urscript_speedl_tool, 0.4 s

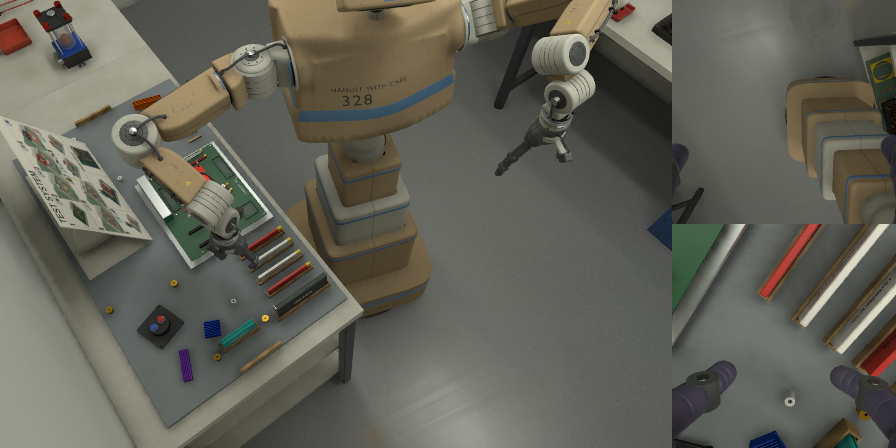R -258 1279 572, 0 100 2, 95 1 -31, 63, tips 0 -41 146, 0 39 146. L 430 1028 699, 0 100 0, -95 0 -30, 126, tips 0 75 146, 0 -74 147. Base. Camera 1388, 0 88 47, 100 0 0

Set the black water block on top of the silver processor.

speedl(in_tool([-0.001, 0.000, 0.001, 0.00, 0.00, 0.00]), a=5) # right
rq_move(126) # right
set_thumb([0.000, 0.000, 0.000]) # right
set_index([0.000, 0.000, 0.000]) # right
speedl(in_tool([0.001, 0.000, 0.000, 0.00, 0.00, 0.00]), a=5) # left
rq_move(0) # left
set_thumb([0.000, 0.000, 0.000]) # left
set_index([0.000, 0.000, 0.000]) # left
set_base([0.010, -0.025, 0.332])
